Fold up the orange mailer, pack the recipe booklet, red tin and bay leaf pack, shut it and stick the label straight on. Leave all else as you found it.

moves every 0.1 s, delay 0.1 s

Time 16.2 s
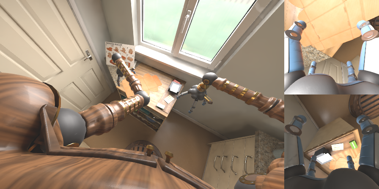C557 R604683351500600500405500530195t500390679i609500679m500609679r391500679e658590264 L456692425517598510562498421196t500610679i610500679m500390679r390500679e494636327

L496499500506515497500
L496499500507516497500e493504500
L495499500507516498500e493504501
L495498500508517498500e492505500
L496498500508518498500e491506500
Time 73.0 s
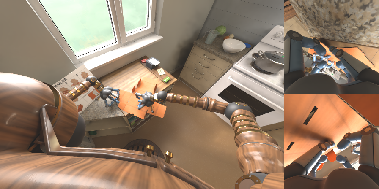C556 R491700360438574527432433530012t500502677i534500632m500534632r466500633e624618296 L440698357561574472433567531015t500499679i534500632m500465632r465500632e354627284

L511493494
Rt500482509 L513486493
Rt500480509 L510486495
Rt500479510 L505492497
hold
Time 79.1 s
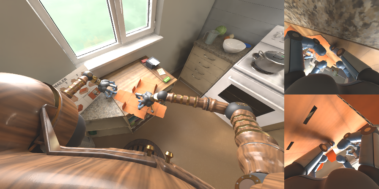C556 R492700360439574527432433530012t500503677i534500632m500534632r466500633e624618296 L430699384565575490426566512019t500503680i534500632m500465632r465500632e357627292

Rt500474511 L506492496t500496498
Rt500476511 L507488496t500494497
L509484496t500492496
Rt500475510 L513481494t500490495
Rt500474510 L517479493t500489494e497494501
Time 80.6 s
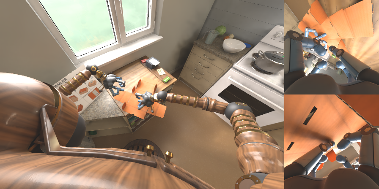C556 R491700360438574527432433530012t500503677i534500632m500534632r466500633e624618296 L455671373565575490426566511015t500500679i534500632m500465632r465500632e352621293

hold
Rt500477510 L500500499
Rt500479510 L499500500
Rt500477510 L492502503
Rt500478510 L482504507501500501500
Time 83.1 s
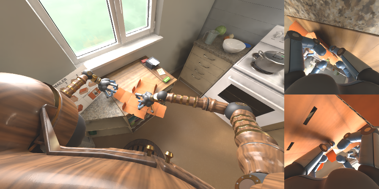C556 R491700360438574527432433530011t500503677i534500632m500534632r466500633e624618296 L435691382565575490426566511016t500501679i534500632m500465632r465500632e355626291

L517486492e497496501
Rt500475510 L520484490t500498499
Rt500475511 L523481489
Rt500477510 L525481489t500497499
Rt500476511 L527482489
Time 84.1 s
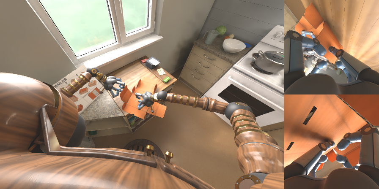C556 R491700360438574527432433530012t500503677i534500632m500534632r466500633e624618296 L452677374565575490426566511014t500498678i534500632m500465632r465500632e354625291

Rt500477510
Rt500476510 Lt500502501
L500499499
L495496502t500502501e497494503
Rt500479510 L489493504501500501500
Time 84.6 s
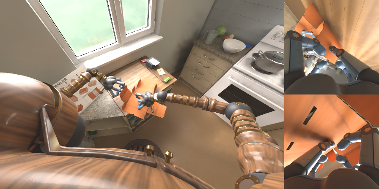C556 R491700360438574527432433530012t500502677i534500632m500534632r466500633e624618296 L451677375566575490426566511016t500501679i534500632m500465632r465500632e354624291

Rt500477510 L483490507501500502500
Rt500480510 L482486507500500503500t500499499
L489479504500502504500
R500504499t500480510 L500473500501503506500t500498499
R501494498500500500500t500478510 L508471497502503507500e493475519
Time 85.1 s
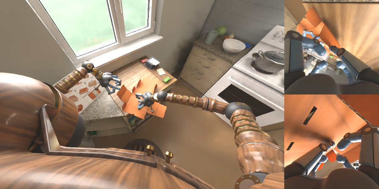C556 R491700360438574527432433530012t500502678i534500632m500534632r466500633e624618296 L445668378560579490422561514016t500501679i534500632m500465632r465500632e350616295

R505482497500500501500t500478509 L513475495502504508500
R512468493500500504500t500479508 L518484492502505508500
R519458489500502506500t500489504e528481485 L524493489502506508500
R528457484499504509500t500511496e535482474 L526499488503506509500
R534462480498505512500t500517493e540484463 L526501488503505509500
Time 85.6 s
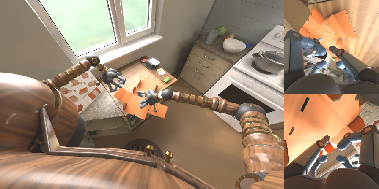C557 R499683356433569529439427532033t500481687i534500632m500534632r466500633e636612287 L454661373546588489415547524015t500500679i534500632m500465632r465500632e350606306

R537467478497505514500t500517493 L525502489503505509500
R536472479496505515500t500510495 L524502489503505509500
R528483483495505514500 L522502490502505508500
R519493488495504513500 L519502491502505507500
R514497492494504513500e511488487 L518503492502504506500
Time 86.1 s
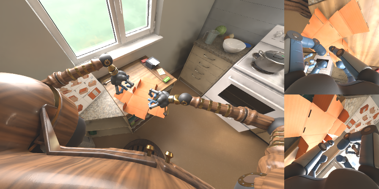C557 R514670347421552532463418543015t500500679i534500632m500534632r466500633e652603269 L466663368530595489412532534015t500500679i534500632m500465632r465500632e356601321

R512500495494504513500e506512475 L518504492502503506500
R510502493495503512500e499535462 L518504491502503506500
R510502492494503513500e491554447 L518508490503503507500
R512501492493504516500e483563438 L519514489504502509500
R513501492493505517500e476560440 L520519488504501509500
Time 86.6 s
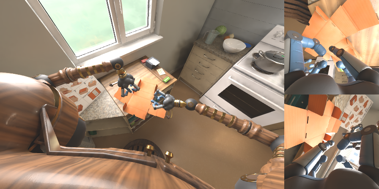C557 R520671344413535534488417555015t500500679i534500632m500534632r466500633e651621245 L475668364517598493410518540015t500500679i534500632m500465632r465500632e365599333

R513502492492505517500 L519521489504500509500
R512503492492504516500 L517520490504500508500
R511503493493504516500 L514518491503500507500e526502521
R510502494494504514500 L511514493503500506500
R508501495495503511500 L508510494502500505500
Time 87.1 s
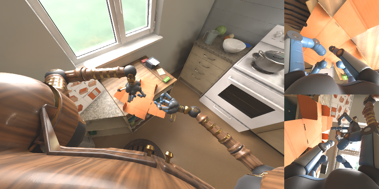C557 R527671340409513539517426565015t500500679i534500632m500534632r466500633e637642221 L483678359503600499409503540015t500500679i534500632m500465632r465500632e378601344

R505501496496502507500 L506506496501500503500
hold
hold
hold
hold
Li500500501m500501500r501500501
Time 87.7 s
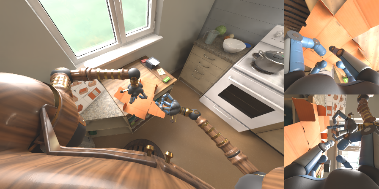C557 R528671340409509540523430567015t500500679i534500632m500534632r466500633e634645218 L484680359500600500409500540015t500500679i534500632m500465632r465500632e381602346

Lt500495498i496499512m500504512r504500513
Lt500491495i492498535m499509535r508499535
Lt500478486i495496549m499505549r505498549
Lt500476483i505496543m499495543r495497543
Li501497522m500499522r500498522
Lm500503506
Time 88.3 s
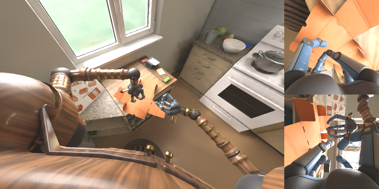C557 R528671340409509540522430567015t500500679i534500632m500534632r466500633e634645218 L484680359500600500409500540000t500476664i536496687m499464687r464497687e381602346

Lt500496497
Lt500497497i498499500m500502500r502500500
Rt500499500 Lt500497497m500502500
Rt500479508i508500514m500508514r493500514 Lt500501500
Rt500438512i537500536m500537536r463500536 Lt500499499m500503500
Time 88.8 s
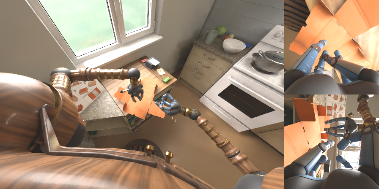C557 R528671340409509540522430567016t500499679i534500632m500534633r466500633e634645218 L484680359500600500409500540000t500472660i532495689m499464690r468497689e381602346

Rt500401500i579500536m500579536r421500536
Rt500388473i592500515m500592515r408499515 Lt500498499m500504499
Rt500425472i567500496m500567496r433499496 Lm500504499
Rt500463479 Lt500497497
Rt500488490i513500494m500513494r487500493 Lm500504499
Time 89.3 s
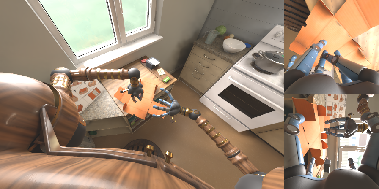C557 R528671340409509540522430567195t500371665i630500666m500630666r370500666e634645218 L484680359500600500409500540000t500473661i532495689m499464690r468497689e381602346

hold
Lt500498498m500503499
R499501499 L500501498t500499499
R493508502 L501509498
R487516507 L502519498500499500500m500501500
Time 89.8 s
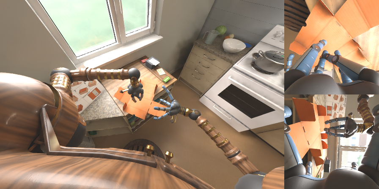C557 R528672340409509540522430567195t500363659i639500662m500639662r363500662e633646219 L484681359500600500409500540000t500473661i532495689m499465690r468497689e381603346

R482520510e485514517 L503528497t500499499
R479520511500499500500e484514518 L503533497
R477514510e485512519 L503528498
R476507510e488508518 L501520498501499500500m500503499
R478502508e491506517 L500510498
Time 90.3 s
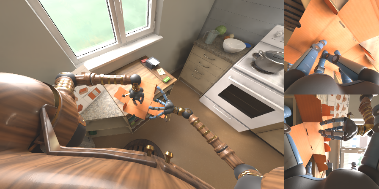C557 R517681346408508538522430568195t500363659i638500662m500639662r363500662e625652227 L486695358500600500408500540000t500473661i532495689m499464690r468497689e384610344

R481500507e493505514 Lm500503500
R488500504e496503509 Lm500503500r500499500
Re499500504
Lt500499499m500504499
hold
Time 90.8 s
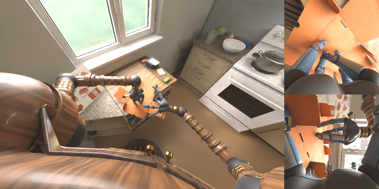C556 R511682349408509539522430568195t500363658i638500662m500639662r362499662e623654232 L486696358501600500408501539000t500474661i532495689m499465690r468497689e384610344

R499498500i496500502m500496502r500501500 Lt500497497
R498495500i490500505m500490505 Lm500505499
R498491501i487500507m500487507 Lt500497497r501499500
R498489501i488500507m500489507 Lt500497496i500500501m500505498r501498500
R498487500i490500507m500490507 Lm500506498
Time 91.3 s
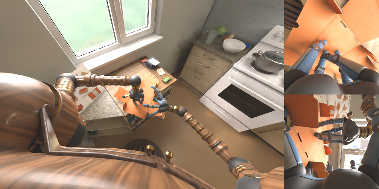C556 R510680349408509539522430568195t500361657i627500668m500627668r360497661e624653232 L486695358501600500408501539000t500473661i532495690m499466690r468497689e383610344

R497486500i488500508m500489507 Lt500496496
R496485500i488500508m500486509e507495507 Lt500499499i501498500m499503499
R496484500i487500507m500486507e508493508 L497509499501500502500t500498498i502497500r499499501
R496484500i487500504m500487504e507493508 L497510499t500499498i493497498
R496485501i487500502m500487502e507494508 Li500499499m498498501
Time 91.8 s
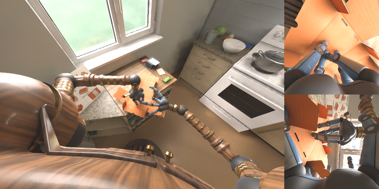C556 R509674350408509539522429567195t500361657i609500678m500609679r359494659e626651234 L487694358503600499408503539000t500474660i527494689m500470688r470496690e382610343

R496487501t500506504i497500501m500495502r507506505 Li499501499m498497501r497499501
R496487500t500514509i487500505m500484506r519506512 Lt500499499i509501502r495499501
R496487500t500521512i473500506m500471506r531507517 Lt500498498m498495502r496499501
R496489500t500523512i467500506m500465505r536507519 Lt500499499m498493502r497499500
R496488500t500525513i472500503m500472501r539507518 Lt500499498
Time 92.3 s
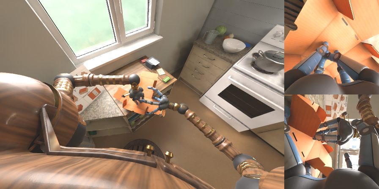C556 R509671350408510538521430568191t500367662i581500685m500579685r363494662e629648237 L487693358504600499408504539000t500474660i525495689m500471687r469497690e381609343

Rt500524512i483500500m500483498r538506516 Lt500500499m497492502r494499501
R495493500501500500500t500521510i490500499r536506514 Lt500499498m497491503r496499500
R497496499501500500500t500533515i483500492m500484492r549504517 Lt500500499m497490503
Rt500538513i479500490m499481490r549499514 Lt500498499m496493502
R500500498t500531507i487500492m498489493r537497508 Lt500499500m496497501r497503501
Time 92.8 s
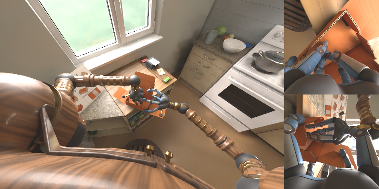C557 R509669350408510539521430568135t500395678i553500679m503550678r394502677e631647237 L486695358502600501408501539000t500474659i525495689m498467689r468494689e383610343

R502501498t500519502i503500498m495506500r522495504 Li507500501m498500501r497502501
R502501500t500511500i513500501m495515503r516493502 Lt500499499i509500501m499501501r497502501
R503501500t500507501i515500502m496517503r514492502 Li510500501m501504500r499502500
R503501500t500506502i513500502m498514502r512493503 Li508500501m502508499
Rt500506502i510500501m498511501r510493502 Lt500499499i507500501m502509498r500502500
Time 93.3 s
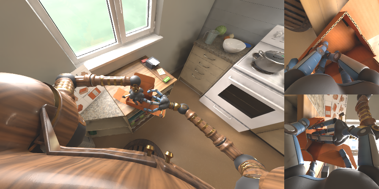C556 R509670349408509538521429567139t500399677i562500678m502558678r396506677e629648235 L487695358502600501408501539000t500474660i526495689m496468689r467496689e383610344

Rt500506502i507500501m498509501r508494502 Li506500501m503509497r501502500
Ri505500500m498508501 Lm503508497
Rt500506502i504500500r507494502 Lm503507497r501502500
R502501500499501499500m499506500 Lt500499499m503508497r502502500
Lm503507498
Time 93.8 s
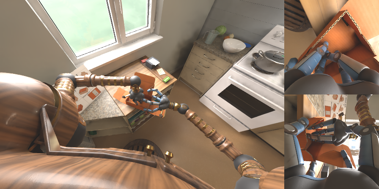C556 R509670349408509538521429567147t500398678i570500679m502564679r395506677e629648236 L486696358502600502408501539000t500475660i525495688m498470688r468496689e383610344

Ri502500500 Lt500499499m502500500
Rm498504500 Lt500500499m501494501r500503500
R503499500t500506501m498504500 Lm501494500
R503498500 L498503498m502493501
R502498500 L498493499t500499499m502491502
L498479500t500499500i509500501m502499501
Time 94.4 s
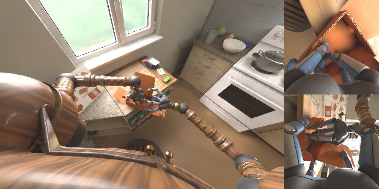C557 R509669349408509538521429567148t500398677i572500679m502566679r394504677e630648236 L486695358501600501408500539000t500474659i524494688m498466688r468496689e383609344

L500464502499499501500t500498500m501500501r501500500
Rr509497503 L500455504i508500501m499502500r500498500
L503453509t500502503m499504499r500498500
L506455517t500498499m499503500e507475516
L509458523t500499500m500503500e511475517
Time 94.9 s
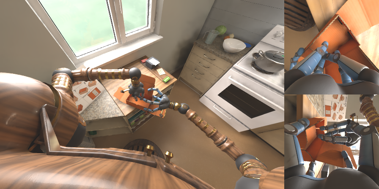C557 R509669349408510539521429568148t500400678i572500679m502568679r393504676e631647236 L487675361500600501408500538000t500474661i525495688m499465689r468497689e384599349

R501500499 L512461528t500499499m500501500e513478517
L513468531e517481517
L515478534e519485516
L515494537t500499499m500502500e520494513
L515511536t500498499m500502500r497500501e522502511
